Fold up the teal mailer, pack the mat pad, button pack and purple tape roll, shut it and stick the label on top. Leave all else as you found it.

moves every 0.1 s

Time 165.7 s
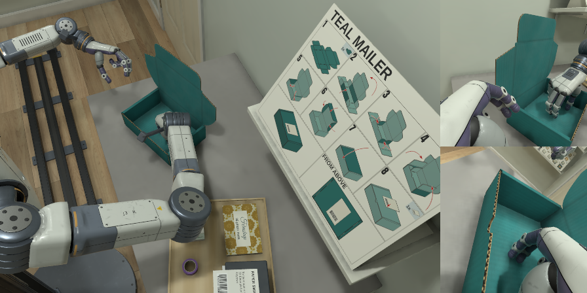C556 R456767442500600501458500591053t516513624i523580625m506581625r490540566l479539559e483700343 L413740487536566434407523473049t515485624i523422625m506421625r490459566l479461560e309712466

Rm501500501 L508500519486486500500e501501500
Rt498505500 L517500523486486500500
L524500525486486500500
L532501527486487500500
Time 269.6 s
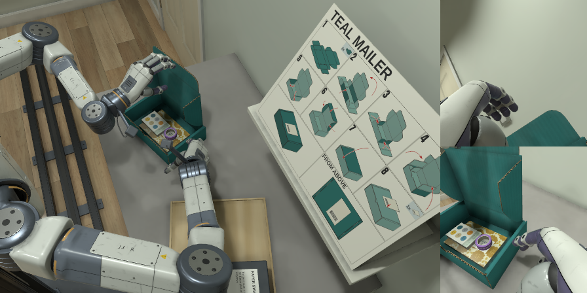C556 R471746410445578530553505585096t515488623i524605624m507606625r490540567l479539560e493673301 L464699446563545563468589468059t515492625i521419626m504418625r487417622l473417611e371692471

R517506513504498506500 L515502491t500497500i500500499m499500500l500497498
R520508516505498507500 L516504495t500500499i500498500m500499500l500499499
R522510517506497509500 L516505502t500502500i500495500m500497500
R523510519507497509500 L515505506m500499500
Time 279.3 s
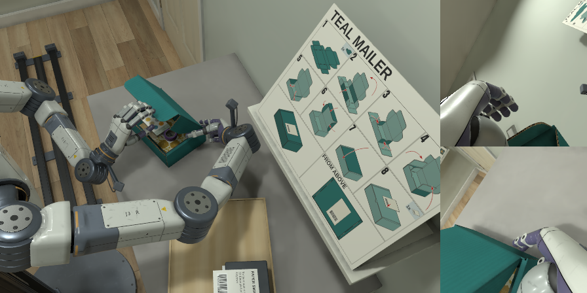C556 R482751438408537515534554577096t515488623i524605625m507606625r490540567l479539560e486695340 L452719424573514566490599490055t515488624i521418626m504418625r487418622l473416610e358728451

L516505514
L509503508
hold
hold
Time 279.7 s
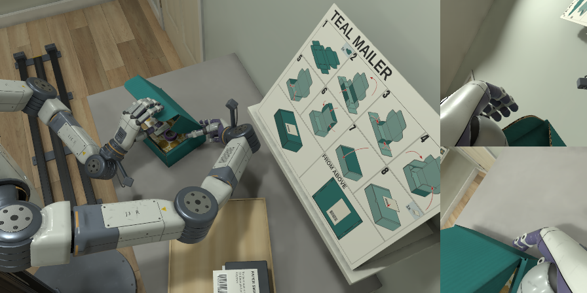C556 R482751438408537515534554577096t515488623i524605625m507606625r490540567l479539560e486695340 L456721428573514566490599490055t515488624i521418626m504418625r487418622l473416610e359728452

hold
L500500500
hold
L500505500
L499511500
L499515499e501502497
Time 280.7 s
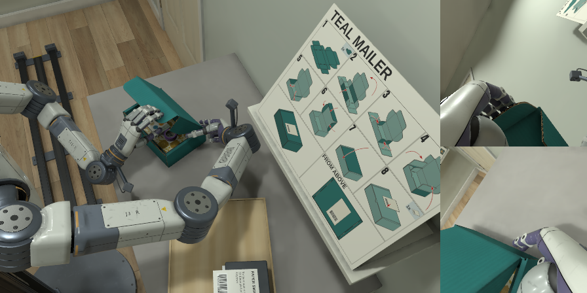C556 R482751438408537515534554577096t515488623i524605625m507606625r490540567l479539560e486695340 L455729427573516566488599489055t515488624i521418626m504418625r487418622l473416610e358730450

L494512495497500503500
L495513495497500503500i499501499
L495513496497500504500
L495513496497500504500m500501499
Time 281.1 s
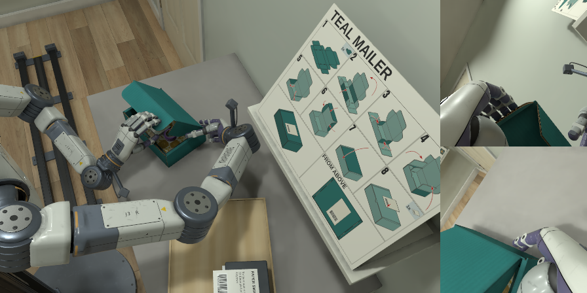C556 R482751438408537515534554577096t515488623i524605625m507606625r490540567l479539560e486695340 L453734425572522565484598485055t515488624i521418625m504417625r487418622l473416610e356732448

L495513496496500505500m500502500
L496513496495500506500
L498512498493500507500e498502498
L500512500491500509500e498500500
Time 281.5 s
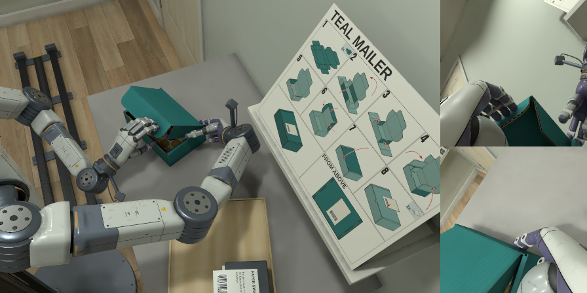C556 R482751438408537515535554577096t515488623i524605625m507607625r490540567l479539560e486695340 L451739423570532564477595478055t515488624i520418625m504418625r487418622l473416610e354733446

L502510502490500511500i501500501
L502506502493500509500
Rm499498501 L502503502m501502500
Rm499497501 L502501502499500501500
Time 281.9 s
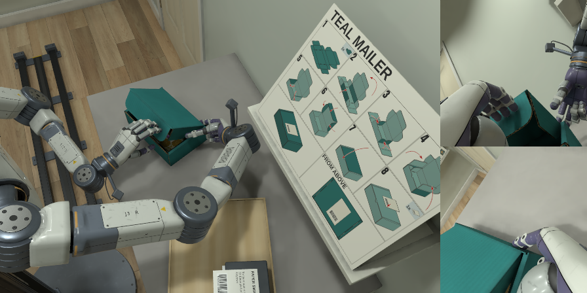C556 R482751438408537516535553577096t515488623i524605625m507608625r490540567l479539560e486695340 L451742423566545560467589470055t515488624i521418626m504418625r487418622l473416610e353733447

hold
Rm499496501 L501501501
R500500501498500503500
R503499502493500508500m499496501
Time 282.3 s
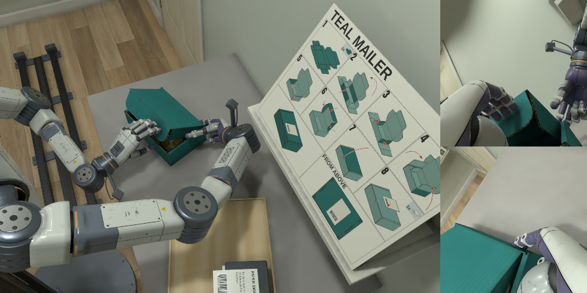C556 R482751438408536516534554577096t515488623i524605625m507608625r490540567l479539560e486695340 L451742423566545560467589470054t515488624i521418626m504419625r487418622l473416610e353733447

R505497503489500512500
R505497503488501513500m499495501
R504496503488502511500
R502497503489504507500m498494501
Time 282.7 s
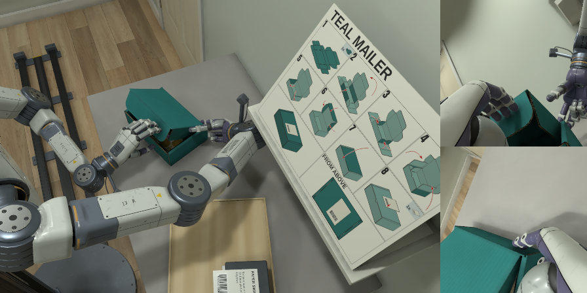C556 R484749440404523513526570567096t515488623i524605625m507608625r490540567l479539560e482695351 L451742423566545560467589469054t515488624i521418626m505419625r487418622l473416610e353733447

R499497503490507503500 Lm499500501
R497497503491510499500m498493501 Li499500499
R495497502491511495500
R493497503491512492500
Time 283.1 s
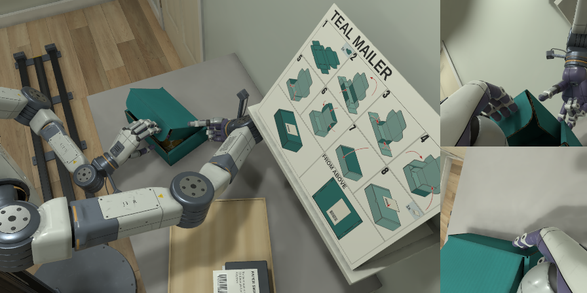C556 R483748442406526522534577554096t515488623i524605625m506608625r490540567l479539560e485691347 L451742423566545560467589470054t515488624i521418625m504418625r487418622l473416610e353733447

R492498502494512491500m499493501
R492500500499509489500m499492501
R493501498502505490500
hold
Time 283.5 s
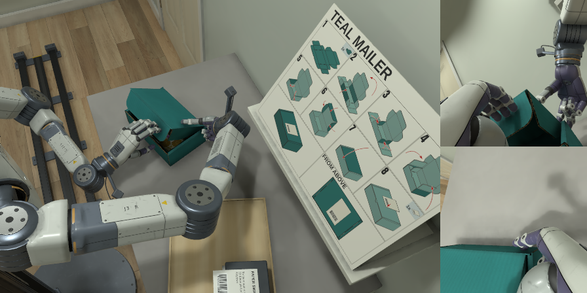C556 R481748442414539532551573546096t515488623i524605625m506607625r490540567l479539560e490686339 L451742423566545560467589470055t515488624i520418625m504418625r487418622l473416610e353733447

Rm499492502
R498500500500500500500
hold
Rt501500500
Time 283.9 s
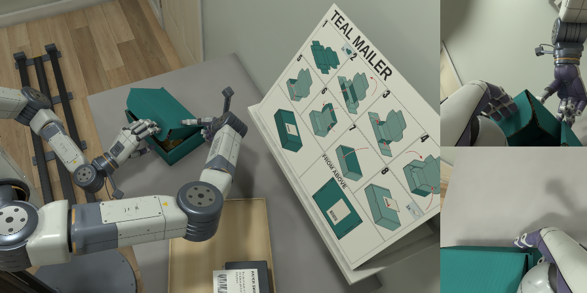C556 R481748442415541533552572546096t515487623i524605625m506607625r490540567l479539560e490685338 L451742423566545560467589470055t515488624i520418625m504418625r487418622l473416610e353733447

Lm501500501
R498500498501500499500m499492501e502495497 L501504501498500502500
R497501497502501497500 L501507501496501504500
R497501497503501496500t499500500 L501509500496501505500
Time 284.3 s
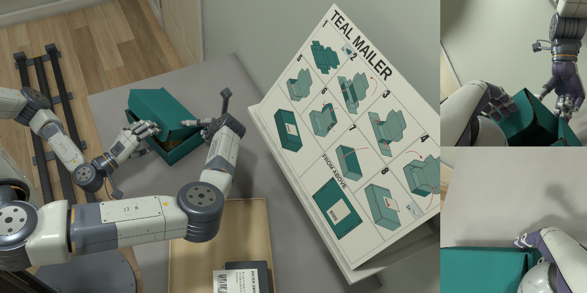C556 R480749442417543535555569547096t516487623i524605625m507607625r490540567l479539560e491684337 L450744423565549558464587467055t515488624i520418625m504418626r487418622l473416610e352734447

R497501497503500496500 L500509500496500505500
R497501496503500497500m498491501 L500509500496500505500
R497501497503500497500 L501508500495500505500
R497502497503500496500 L501508501495500505500i501500501
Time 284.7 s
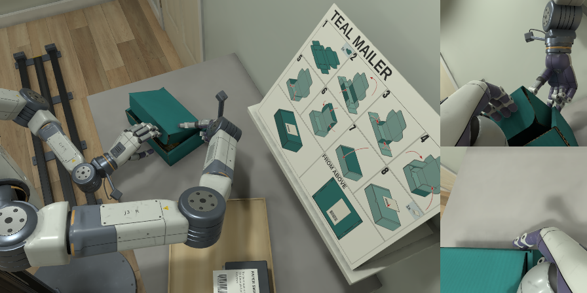C556 R480749441419545537559564550096t515487623i524605625m506607625r490540567l479539560e491683334 L450747422562556555459583462054t515488624i520418625m504419626r487418622l473416610e351734446

R497502498503500496500 L500508501496500504500m500499500
R497502497503499496500 L500509501497500504500
R497502497503499496500 L501509501497500504500
R497503497503500496500 L501509500497500504500
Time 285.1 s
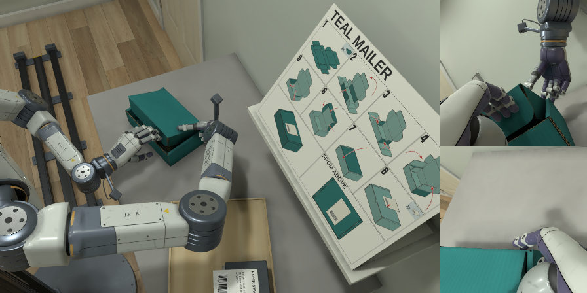C556 R479750441422549539562557553096t515487623i524605625m506607625r490540567l479539560e492683332 L449751422559561552455579459053t515488624i521420625m504419626r487418622l473416610e350735445

R496503497504500496500 L500508500497500504500m499499499e501499501
R496504497504500495500t500501500 L499509500497500504500i500497500
R496504497504500495500m499491501 L499509500497500503500
R496504497505500495500t499501500 L498511499497500503500
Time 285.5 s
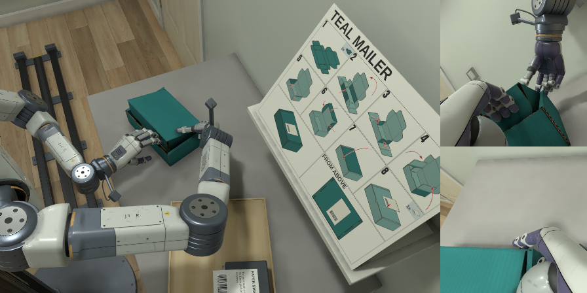C556 R478751440425551542566549557096t516488623i524605625m506606625r490540567l479539560e492683330 L448754420557566549451575456054t515488624i521419625m504419625r487418622l473416610e350735445

R496504497505500495500 L499511500498499503500i500497500
R496503497503500496500m499492501 L500508501m500499501
R497502498t498500500
Li500497500
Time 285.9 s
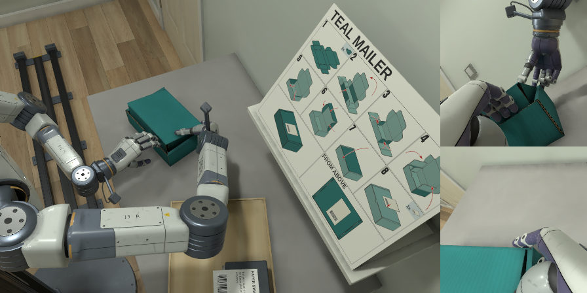C556 R478752440428553545568544558096t516488623i524605625m506606625r490540567l479539560e493682328 L447757420555568549450574455054t515488624i521419625m504419625r487418622l473416610e349736444

Rm499492501
Rm499493501 Li500496500
L499499500
Rt498500499 L493499495
R498502499500500500500 L486495489
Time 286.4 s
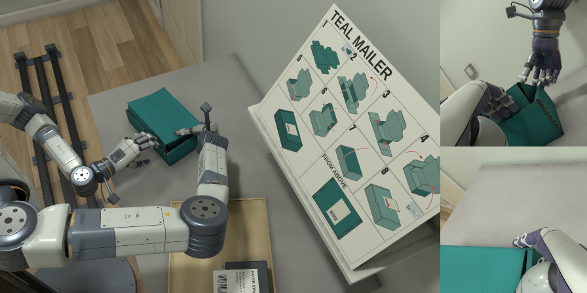C556 R478752440428553545568544558096t516487623i524605625m506604625r490540567l479539560e493682328 L446757419555568549450573454055t515488624i521418625m504418625r487418622l473416610e348736444

R499502498502501498500m499495501 L481486484e495502498
R500503498503501496500m499498500 L478477481i500501500e496502498
R499505498504502495500t498500500m499500501 L476469479i500502500m500501500
R499508499504502495500t497498499m500501500 L479472482i500503500e493507491
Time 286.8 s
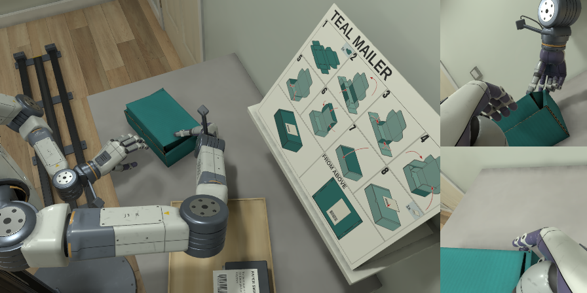C556 R478753439431555548571539558096t516486621i524605625m505601626r490540567l479539560e493680328 L437749412555568549450573454056t515488624i521417625m504418626r487418622l473416610e346738442

R499510499505501495500m500502500e500497504 L489484490e495505493
R498512499505500495500t496500499m501504499 Li500501500
R498512499505500495500m501504499e497520493 L501500500500500500500
R500509500505500496500e497520491
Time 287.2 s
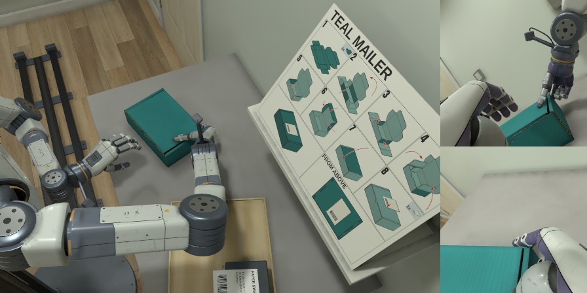C556 R477757439435556552574530560096t515484620i524605625m506604626r490540567l479539560e493682328 L434744409555568549450573454054t515488624i521418625m504419626r487418622l473416610e345739440

Re498514493 L500500500
Rm500501500
Rt495501501
Rt494501500i500502499
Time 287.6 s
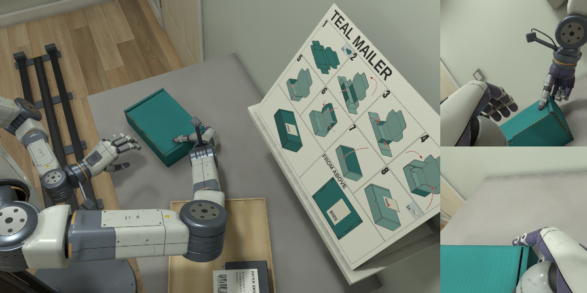C556 R477758439436555553574528561096t517483620i524605625m506606625r490540567l479539560e492684327 L434744409555568549450573454054t515488624i521418625m504419626r487418622l473416610e345739440

hold
Rt494502500
Rt494502501 L500499502500501500500t500505500i500496500m500495500r500495500l500495499
R500497499500501499500t493502501i500504499e500502495 L504495512499506503500t500506500i500495500m500494500r500494500l501497500
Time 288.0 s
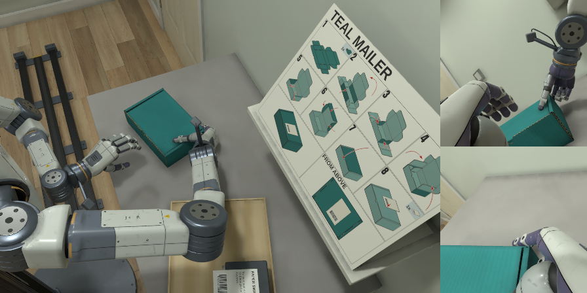C556 R477758439436555553574528561096t516483620i524603625m506606625r490540567l479539560e492684327 L434744409555568549449573455056t515489624i521418625m504418626r487417622l473415610e345739441

R500491498e501500492 L507489525499513506500t500504500i500496500m500496500r500496500l500496500
R500485498500501500500t494502500e502497490 L509484533499517508500t500508500i500492500m500493500r500493500l500494499
R501483497t499501500i501500500e502494491 L509484534499518508500t500504500i500496500m500496500r500496500l500496499
R507479494502499499500t504503502i500499500e504481493 L509485531499517507500t500510500i500490500m500490500r500490500l500492496
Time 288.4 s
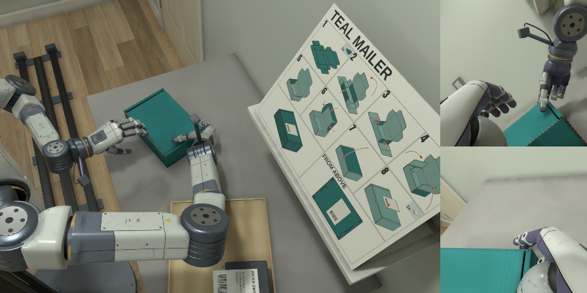C556 R477753438436556553575528560096t509485620i524607624m506606625r490540567l479539560e493683324 L438739420556574536434567466072t515497624i521409625m504410626r487409622l473409609e340727458

R514476489503497498500t505503503 L508487528499515506500
R520475484504497498500t504502502 L507489527498515506500t500508500i500493500m500492500r500492500l499493497
R525474478e501436509 L508490530498516507500t500507499i500495500m500493499r500493500l499494497
R520479475500501499500t501511502i500486502m500491500 L508492531499516507500t500508499i500492499m500491500r500492500l499493497
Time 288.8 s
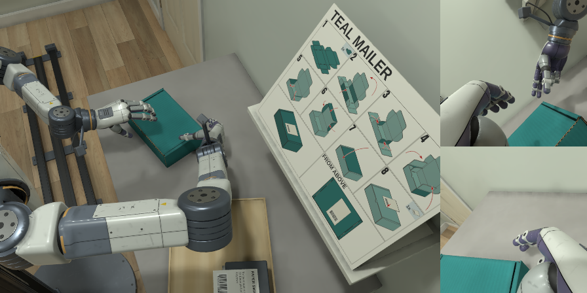C556 R485743432436555554574523563096t515488623i524606624m506606625r490540567l479539560e495662325 L441735431556580522422560481092t515506624i521400626m504400625r487399622l473403606e332710472

R506489480498502497500i500483502m500488500 L507494525499512505500t500508498i500492498m500491499r500492498l500493496
R495497486498503495500t500513501i500486501m500488500 L506497517499509504500
R495499486498504493500t500510500i500490500m500488500 L505498514499508504500
R499499485498505491500t500509500i500490500m500488500 L505499515500508504500t501502499i500497498m500498498r500497499l498492495
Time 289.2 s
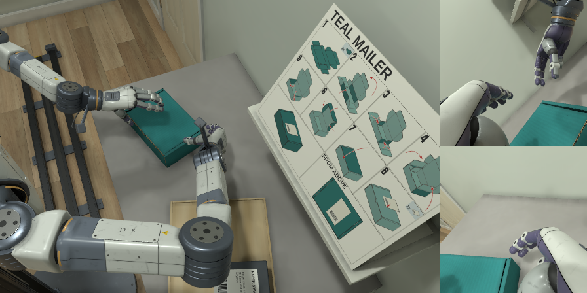C556 R485740425442560555578521559072t515503625i524588626m506591625r490540567l479539560e494672309 L444733439553584513416554493096t514514622i521392624m504391625r487391620l473398604e328698477

R495499484497506489500t500509500i500489500m500488500 L506500522499511505500t501506496i500492495m500494496r500494497l499492495
R489499481496508486500t500509500i500489500m500488500 L508502529499515507500t500502498i500497498m500498498r500498499l499494496
R488498477496510484500t500508500i500488500m500488500 L510504533499517508500t500509495i500489493m500491494r500492494l500491493e508451514
R488498476496511483500t500509500i500489500m500488500 L511505533498518508500t499506497i500493495m500495497r500495497l499493495e518442513
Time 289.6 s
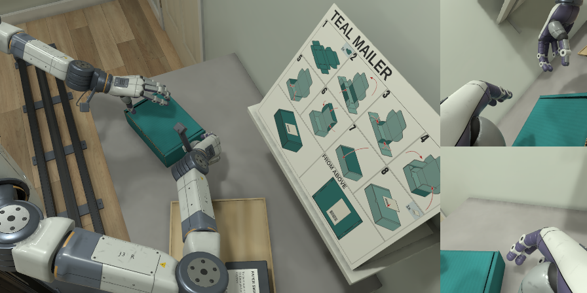C556 R483740417461572557586508550046t515514625i524573626m506576626r490540567l479539560e491683298 L446735450546589503412546509096t515519619i521390623m504386621r487386618l473391599e329684482

R489499478496510484500t500509500m500495500 L511506530498517507500t497512493i500486490m500489492r501492494l499490491e528439509
R489500481496508486500t500511500m500494500 L511505527498514506500r500492494
R489501481496507487500t500507499i500495499m500495499r500501499l500500499 L510506527499513506500t499504497i500494495m500496497r500495496
R488501479496508486500t500506500i500499500m500497500 L510506531499514506500t502507493i500492493m500492494r500491493l498492492e557441487
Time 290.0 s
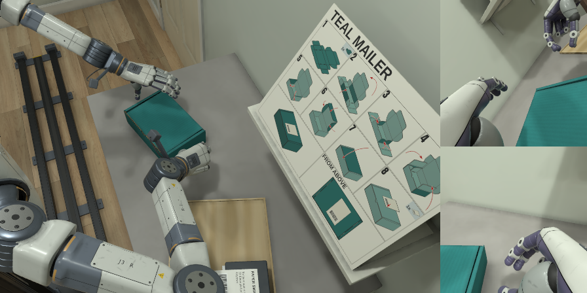C556 R479740408484581556592491538026t515525625i524565626m506567625r490540566l479539560e489687294 L451737461538592492412539527096t513530613i521377613m503376614r487376610l471382591e344658484

R487501477495509484500t501513497i499494498m500494498r500500498l500500499e499509505 L509506531499515507500t502507493i500493494r500493494e551463485
R486501477495510484500t500502500i500502500m501500500r501500500e499511510 L504505519500510506500
R486500478495510483500m500501500r500500501 L500503507500504503500
R485501478495510483500r500500501l500500501
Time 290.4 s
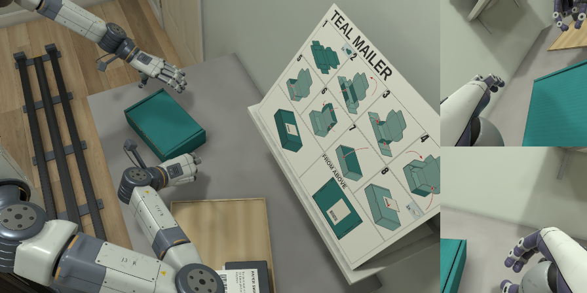C556 R475740398511585551592472526019t515530624i523565625m507565625r490540566l478539559e488691297 L453739469530594486414533539096t515537606i521370607m503369608r487370604l469375583e357649480

R485501477495510483500 L499500499
R486502476495510484500t500499500
R487503476494510484500
R488503476494510484500e489528515
